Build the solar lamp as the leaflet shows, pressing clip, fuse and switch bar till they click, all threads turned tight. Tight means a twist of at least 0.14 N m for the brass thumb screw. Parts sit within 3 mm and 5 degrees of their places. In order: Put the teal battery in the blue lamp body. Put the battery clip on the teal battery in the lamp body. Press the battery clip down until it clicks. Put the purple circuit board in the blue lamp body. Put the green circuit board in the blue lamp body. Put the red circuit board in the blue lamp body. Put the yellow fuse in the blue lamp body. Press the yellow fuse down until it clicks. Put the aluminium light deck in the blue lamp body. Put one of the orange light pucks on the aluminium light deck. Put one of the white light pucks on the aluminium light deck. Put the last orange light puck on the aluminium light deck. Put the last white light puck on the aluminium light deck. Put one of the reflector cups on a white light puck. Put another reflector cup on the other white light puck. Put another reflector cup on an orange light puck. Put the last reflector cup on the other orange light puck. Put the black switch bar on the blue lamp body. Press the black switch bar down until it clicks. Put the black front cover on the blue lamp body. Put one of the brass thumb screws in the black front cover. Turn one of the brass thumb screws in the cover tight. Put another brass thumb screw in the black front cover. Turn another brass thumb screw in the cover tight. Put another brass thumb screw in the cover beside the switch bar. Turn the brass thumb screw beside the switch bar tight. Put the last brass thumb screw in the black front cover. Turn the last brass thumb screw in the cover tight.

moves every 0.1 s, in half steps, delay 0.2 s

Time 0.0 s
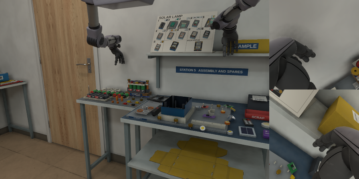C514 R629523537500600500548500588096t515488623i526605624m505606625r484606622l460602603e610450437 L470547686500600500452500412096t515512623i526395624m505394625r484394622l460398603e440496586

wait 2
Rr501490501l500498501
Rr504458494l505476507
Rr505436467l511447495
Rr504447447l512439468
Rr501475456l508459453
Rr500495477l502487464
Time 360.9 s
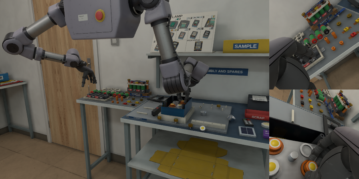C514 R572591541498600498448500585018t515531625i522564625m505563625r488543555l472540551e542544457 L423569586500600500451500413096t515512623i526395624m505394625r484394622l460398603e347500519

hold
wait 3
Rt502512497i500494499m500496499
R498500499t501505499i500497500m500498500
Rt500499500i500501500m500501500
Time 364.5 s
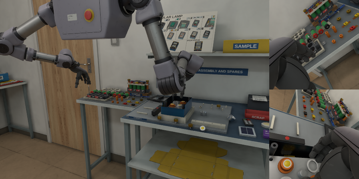C514 R557581533498600498448501585038t515520624i523573625m505573625r489540566l473538560e530544448 L408569578500600500451500413096t515512623i526395624m505394625r484394622l460398603e331500511

B452530500
B459526500
B469519500
B482511500
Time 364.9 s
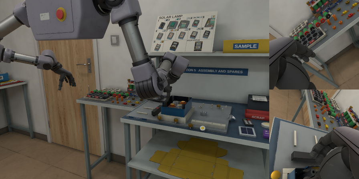C514 R536581521498600498448501586038t515520624i523573625m505573625r489540566l473538560e509544436 L387569567500600500451500413096t515512623i526395624m505394625r484394622l460398603e311500499

hold
hold
hold
hold
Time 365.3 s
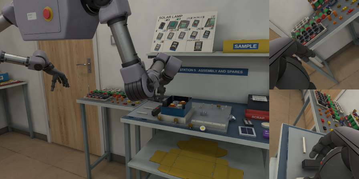C514 R531581519498600498448501586038t515520624i523573625m505573625r489540566l473538560e504544434 L383569564500600500451500413096t515512623i526395624m505394625r484394622l460398603e306500497

hold
hold
hold
hold
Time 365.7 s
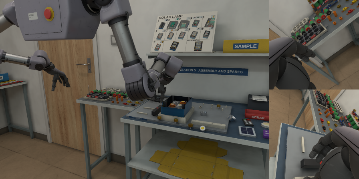C514 R532581519498600498448501586038t515520624i523573625m505573625r489540566l473538560e504544434 L383569565500600500451500413096t515512623i526395624m505394625r484394622l460398603e306500497

R527508477511496492500
R552514457520492483500
R570516439525488477500
R568516442525488477500
R567518444527488477500
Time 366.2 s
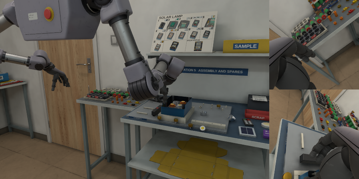C514 R538582513505600506445498584038t515520624i523573625m505573625r489540566l473538560e512538420 L383569564500600500451500413096t515512623i526395624m505394625r484394622l460398603e306499497

R565520445526488479500
R565520445526488479500
R567520444526488479500
R567524444528490480500
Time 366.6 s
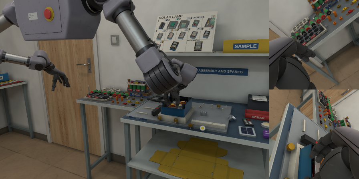C514 R553586503519595525437492577038t515520624i523573625m505573625r489540566l473538560e525524402 L383569564500600500451500413096t515512623i526395624m505394625r484394622l460398603e306499497

R567532444528490480500
R567542444528488480500
R567544446528488483500
R568546447528488483500
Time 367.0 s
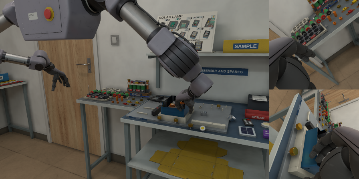C514 R567591492530585544430488570038t515520624i523573625m505573625r489540566l473538560e533512397 L383569564500600500451500413096t515512623i526395624m505394625r484394622l460398603e306499497

R563540453528490485500
R538526472519492489500
hold
R501502498
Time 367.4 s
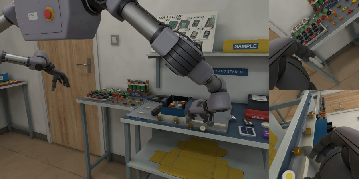C514 R581600482534571562423483562038t515520624i523573625m505573625r489540566l473538560e535516404 L383569564500600500451500413096t515512623i526395624m505394625r484394622l460398603e306500497

hold
R501504498
R502518501497500501500
R502532501
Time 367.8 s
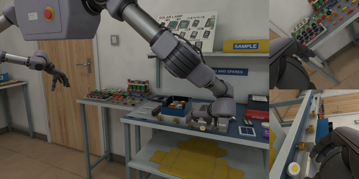C514 R581600482534569563422483561038t515520624i523573625m505573625r489540566l473538560e535516404 L383569564500600500451500413096t515512623i526395624m505394625r484394622l460398603e306500497

R502534501497500501500
R500528500497500501500
R502524501
R500522500
